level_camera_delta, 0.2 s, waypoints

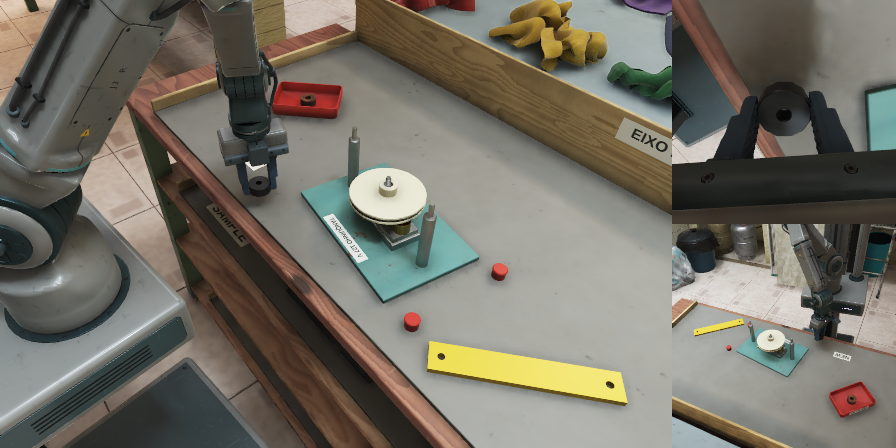R -141 608 719, 0 100 1, 94 0 34, 39. Base. Camera 661, 0 70 71, 100 0 0

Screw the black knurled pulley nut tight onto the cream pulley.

R523473494500488500490 B500500500
